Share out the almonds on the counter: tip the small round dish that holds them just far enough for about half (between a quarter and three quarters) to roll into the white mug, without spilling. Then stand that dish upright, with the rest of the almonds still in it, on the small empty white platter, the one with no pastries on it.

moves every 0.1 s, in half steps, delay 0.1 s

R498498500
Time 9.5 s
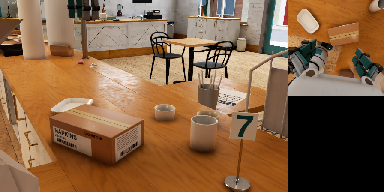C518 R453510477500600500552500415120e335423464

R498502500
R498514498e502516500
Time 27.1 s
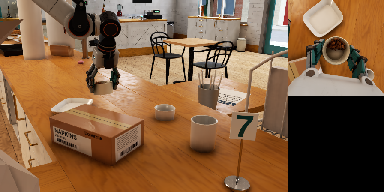C518 R456576520481592534587500550080e374453473

R409532548511484508500
R411532548509484508500
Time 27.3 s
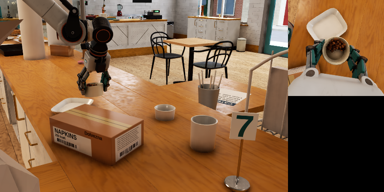C518 R446579526476590537584500555080e373453474

R416532545509484508500
R423532538509486508500
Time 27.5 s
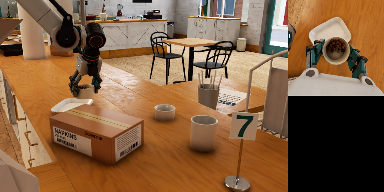C518 R436583531472588538580500560080e373453476

R440528531507488507500
R458522521503492505500
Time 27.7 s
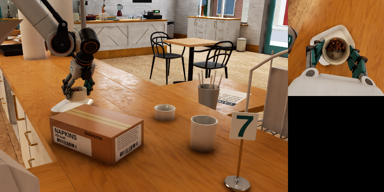C518 R428587536468586539577500564080e374454478

R478512511502496502500
hold
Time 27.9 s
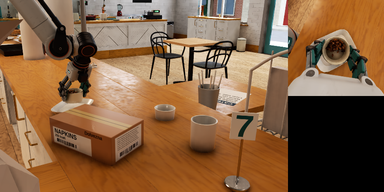C518 R424590538466585539576500565080e375454480

hold
hold
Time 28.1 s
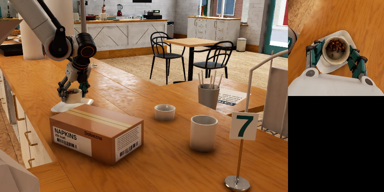C518 R424590538466585539575500566080e376455480

hold
hold
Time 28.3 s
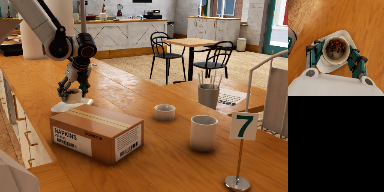C518 R424590538465585539575500566080e376455480

R501498496
hold
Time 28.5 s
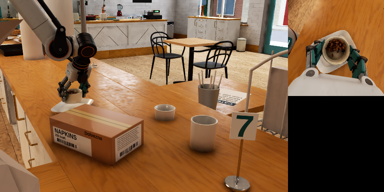C518 R424590538466585539575500566080e376455480

R501498496
R500498498
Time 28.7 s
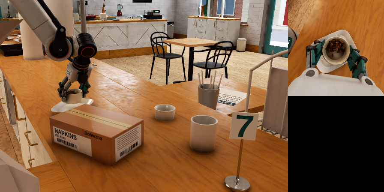C518 R424590538465585539575500566080e376455480

hold
hold
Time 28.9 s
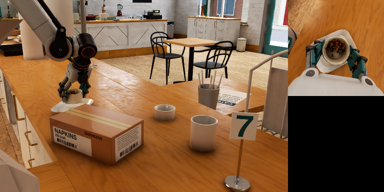C518 R424590538465585539575500566080e376455480

hold
hold
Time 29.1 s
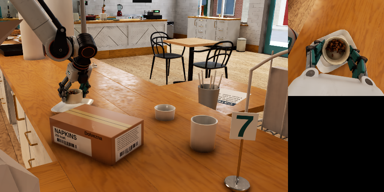C518 R424590538466585539575500566080e376455480

R498508500
R498520502
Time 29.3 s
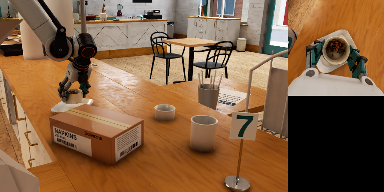C518 R424590538466585539575500566080e376455480

R498526502500498500500
R498526500
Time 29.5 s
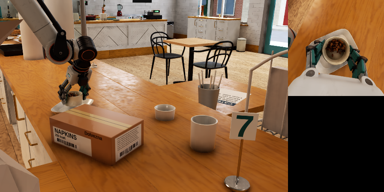C518 R424594538465585539575500566080e379456482

R498520498
R498512498
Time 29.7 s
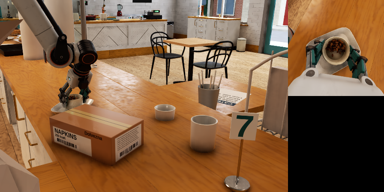C518 R424597538465585539575500566080e382457483

R498506498
R500504498
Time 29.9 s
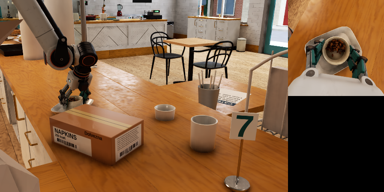C518 R424598538465585539575500566080e383458484

hold
hold
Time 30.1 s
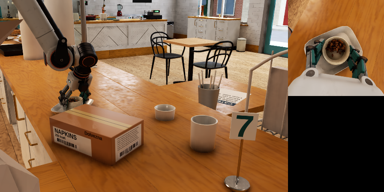C518 R424599538465585539575500566080e384459484

hold
R498500500502500500514
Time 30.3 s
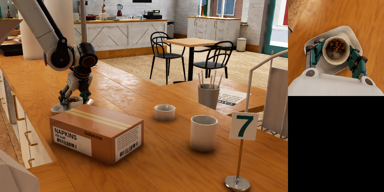C518 R424599538465585539575500566080e384459484

hold
hold
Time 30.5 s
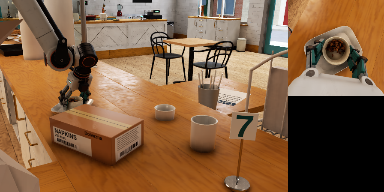C518 R424599538465585540575500566080e384459484

R498498498500500500500
R498496498
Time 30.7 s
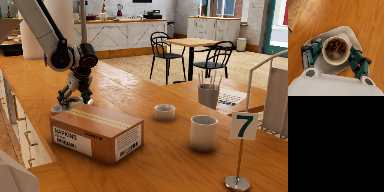C518 R424599538465585540575500566095e385459485

hold
R501488496
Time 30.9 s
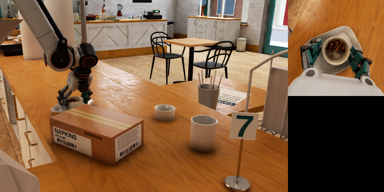C518 R424599538465585540575500566094e385459484

R506470491
R509450485500500500511
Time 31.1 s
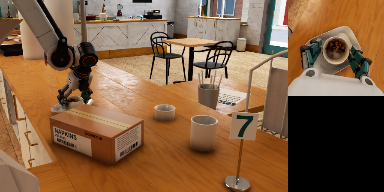C518 R424597538465585539575500566094e384458484

R511434484
R515426480500500500525
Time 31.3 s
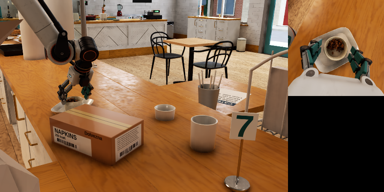C518 R426591536465585539575500566099e380456481

R518424477
R520434475
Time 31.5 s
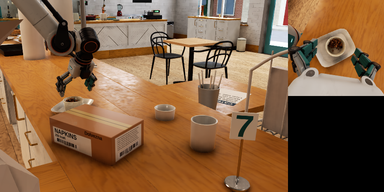C518 R428583534465585539575500566119e373453478

R520448475
R515466482
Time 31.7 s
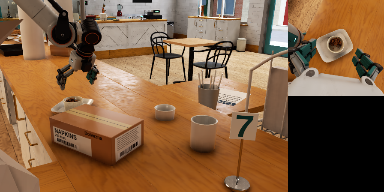C518 R430576531465585539575500566120e368452475

R506484491
hold
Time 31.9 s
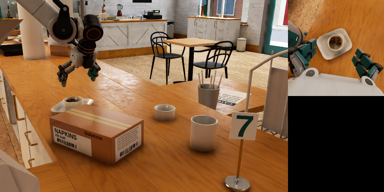C518 R431573530465585539575500566120e366451474

hold
hold
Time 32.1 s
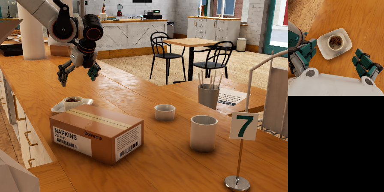C518 R431573530465585539575500566120e366451473

hold
hold
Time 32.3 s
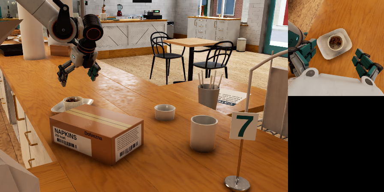C518 R431573530465585539575500566120e366451473

hold
hold
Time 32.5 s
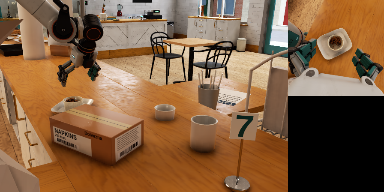C518 R431573530465585539575500566120e366451473

hold
hold
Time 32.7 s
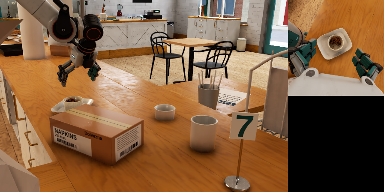C518 R431573530465585539575500566120e366451473

hold
hold
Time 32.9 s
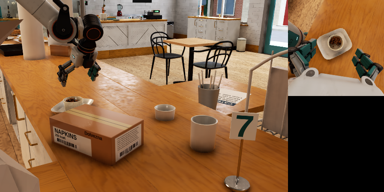C518 R431573530465585539575500566120e366451473

hold
hold
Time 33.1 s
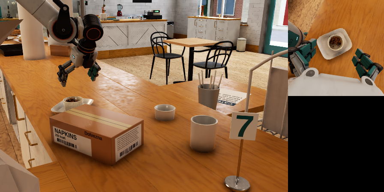C518 R431573530465585539575500566120e366451473

hold
hold
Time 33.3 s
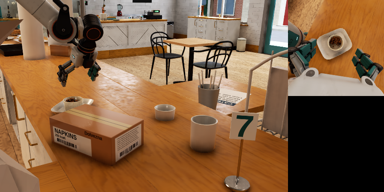C518 R431573530465585539575500566120e366451473

done
